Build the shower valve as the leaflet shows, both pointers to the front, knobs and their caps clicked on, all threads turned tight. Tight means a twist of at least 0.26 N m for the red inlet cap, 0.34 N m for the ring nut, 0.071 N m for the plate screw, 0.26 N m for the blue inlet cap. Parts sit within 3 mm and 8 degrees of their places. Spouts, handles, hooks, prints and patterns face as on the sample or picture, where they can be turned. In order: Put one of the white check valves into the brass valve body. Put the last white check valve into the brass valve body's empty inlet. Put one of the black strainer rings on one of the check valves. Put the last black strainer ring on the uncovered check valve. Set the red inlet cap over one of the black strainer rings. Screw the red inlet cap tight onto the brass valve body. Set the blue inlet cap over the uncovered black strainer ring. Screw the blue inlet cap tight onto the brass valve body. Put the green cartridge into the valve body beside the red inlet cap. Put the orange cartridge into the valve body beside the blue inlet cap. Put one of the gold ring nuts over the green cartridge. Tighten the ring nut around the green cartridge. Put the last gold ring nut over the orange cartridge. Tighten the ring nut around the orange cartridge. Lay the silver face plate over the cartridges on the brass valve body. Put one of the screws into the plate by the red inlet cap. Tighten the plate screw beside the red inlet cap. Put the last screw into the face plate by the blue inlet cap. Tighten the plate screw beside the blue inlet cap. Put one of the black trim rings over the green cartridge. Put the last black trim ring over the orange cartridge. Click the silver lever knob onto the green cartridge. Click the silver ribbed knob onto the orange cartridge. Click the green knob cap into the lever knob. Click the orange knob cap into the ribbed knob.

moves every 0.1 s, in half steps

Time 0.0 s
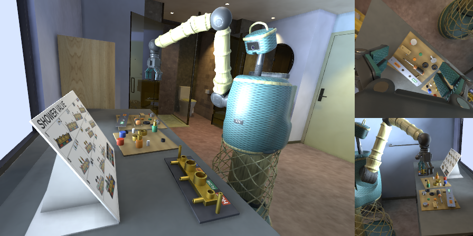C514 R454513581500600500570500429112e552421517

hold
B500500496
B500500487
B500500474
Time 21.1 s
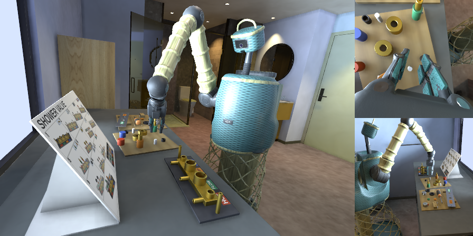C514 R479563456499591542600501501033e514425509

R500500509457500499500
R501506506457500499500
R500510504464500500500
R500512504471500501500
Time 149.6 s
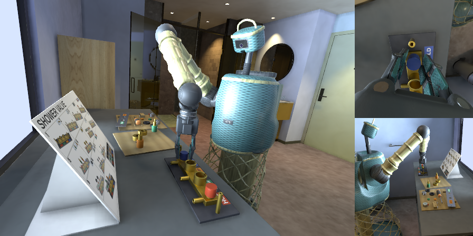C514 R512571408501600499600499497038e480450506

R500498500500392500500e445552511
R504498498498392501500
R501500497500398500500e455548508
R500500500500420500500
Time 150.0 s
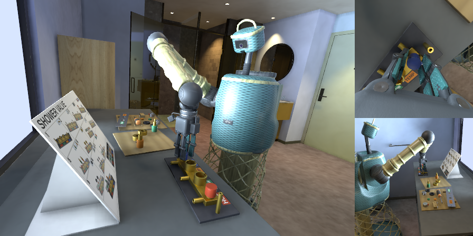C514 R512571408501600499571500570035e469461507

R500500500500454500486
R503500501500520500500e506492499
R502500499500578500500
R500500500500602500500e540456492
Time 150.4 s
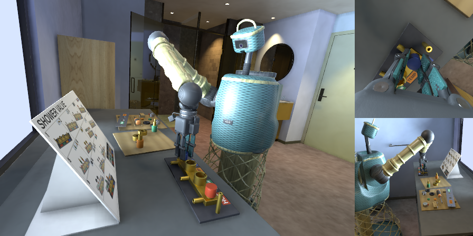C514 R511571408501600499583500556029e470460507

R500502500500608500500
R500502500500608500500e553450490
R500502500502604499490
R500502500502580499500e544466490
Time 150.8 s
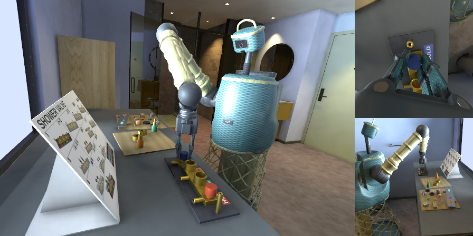C514 R512571408501600498598499481029e481449505

R500502500502546499510
R500502500502482499506e486512502
R500500500500422500500
R500500500500396500500e441550511
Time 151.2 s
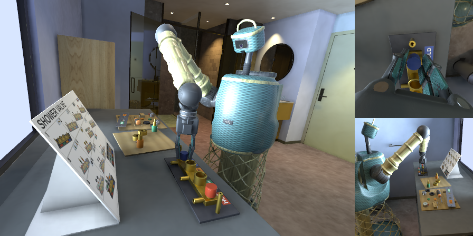C514 R511571408501600499600499508035e480450506

R502500499500392500500
R502500499500394500500e449552509
R502498499500398500500
R500498500499420498500
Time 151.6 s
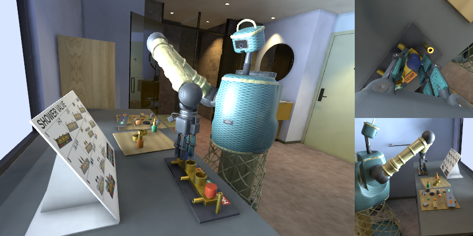C514 R512571408501600499566500576035e469461507

R500500500499454498487
R502500499500518500500e504494498
R502500499501578502500
R502500499501604502500e541456493
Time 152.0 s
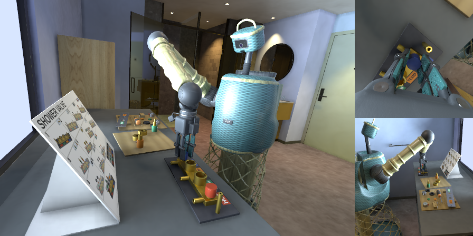C514 R511571408501600499577500564030e470460507

R500500500500608500500
R500502500500608500490e553450490
R500502500501604502500
R500502500503582501500e544464490
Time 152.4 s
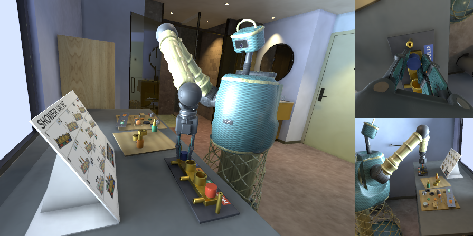C514 R512571408501600498599499488029e481449505

R500502500503546501510
R500502500500482500505
R500500500500492500500
hold
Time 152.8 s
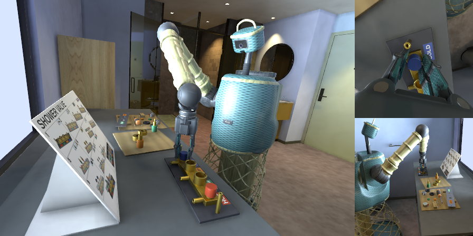C514 R511571408501600499596499474035e483448505

hold
hold
hold
R500500500500500500486
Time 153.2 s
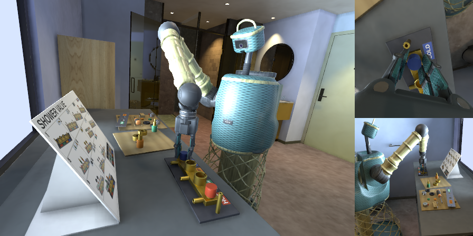C514 R511571408501600499596499473035e484448505

hold
hold
hold
hold
hold
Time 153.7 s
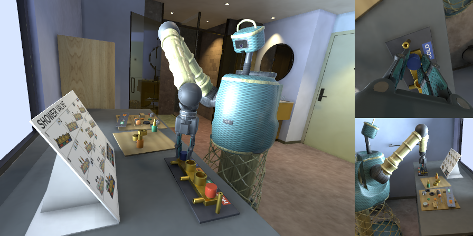C514 R512571408501600499596499473029e484447505

R498500501500508500500
R496500500500516500500e504496500
R496500500500514500500
hold
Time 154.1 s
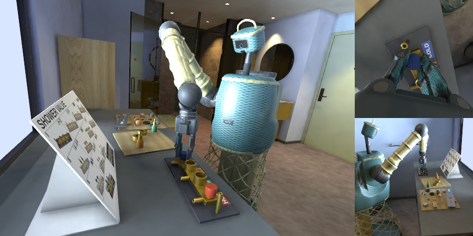C514 R512571408501600499594499467029e484447505

hold
R500500500500500500500
hold
hold
hold
R500500500
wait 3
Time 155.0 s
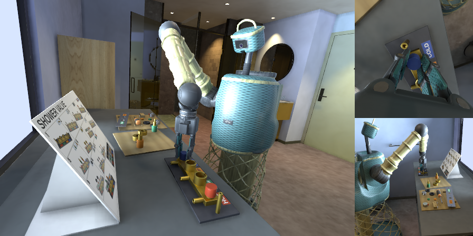C514 R512571408501600498594498466029e484447505

R500500500500494500510
R498500501501456502506
R498500501501420502500e455536508
R497498499500440500500
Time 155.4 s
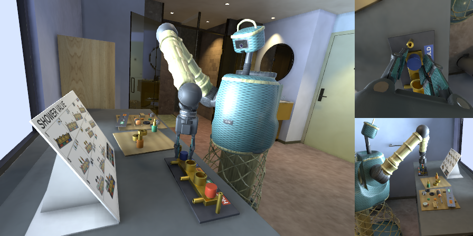C514 R511571408501600499600499497040e479451506

R497500499500478500500
hold
hold
hold
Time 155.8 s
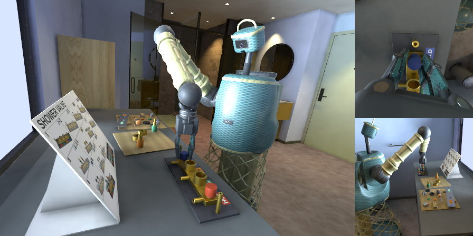C514 R511571408501600499600499507036e478452506

hold
hold
R501500502500500500485
R500500500
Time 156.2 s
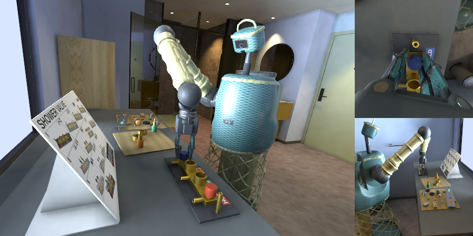C514 R511571408501600499600499507035e478452506

hold
hold
hold
hold
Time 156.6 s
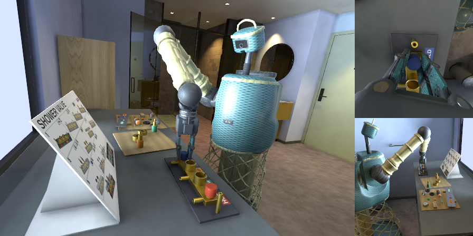C514 R511571408501600499600499507029e478452506

R497500499500508500500
R497500499500514500500
R497500499500518500500
R497500499500518500500
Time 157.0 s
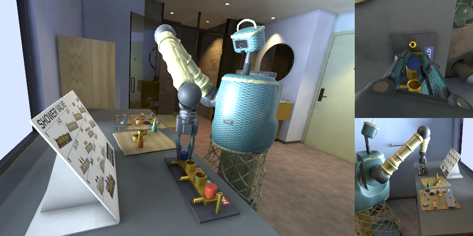C514 R511571408501600499600499499029e479451506

hold
R497500499500508500500
hold
hold
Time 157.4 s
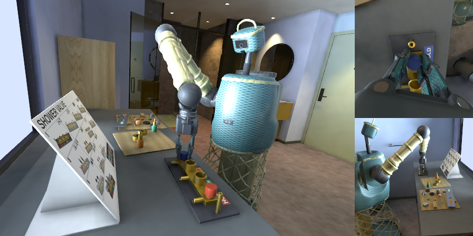C514 R511571408501600499600499496029e480451506

R500500500500500500500
hold
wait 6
R500500500500500500510
R500500500500500500506
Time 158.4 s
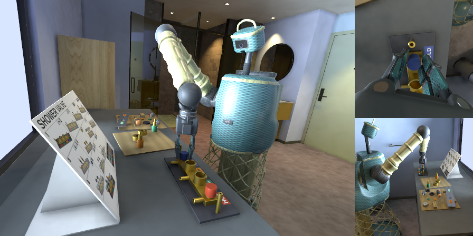C514 R511571408501600499600499496040e480450506

hold
hold
hold
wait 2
R498482501500502500500
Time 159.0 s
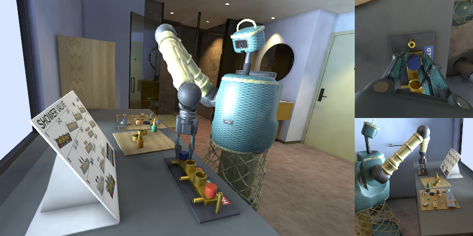C514 R511571408501600499600499496035e480451506

R497464504500504500500
R493446512500508500500
R488436526500512500500e501468548
R478434551501518502500e495462571
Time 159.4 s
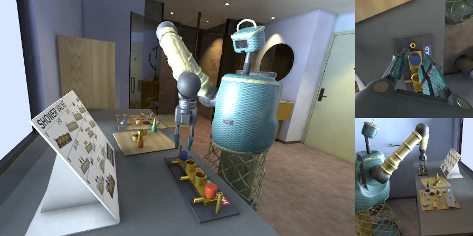C514 R510560411501600498599499490035e480445513

R466440576501522502500
R457458594500522500500
R453478605502524499500e482476609
R450492608502524499500e481484607
